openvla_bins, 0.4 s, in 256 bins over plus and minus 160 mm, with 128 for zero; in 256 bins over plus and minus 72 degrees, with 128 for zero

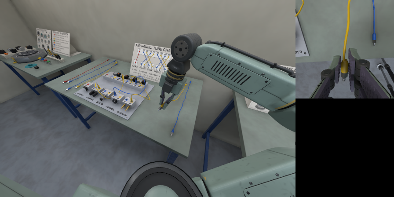R 76 20 461, -14 69 71, 80 50 -32, 12. Base. Camera 1354, 0 -72 -69

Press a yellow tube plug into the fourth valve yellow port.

74 69 96 136 127 139 0 128 128 128
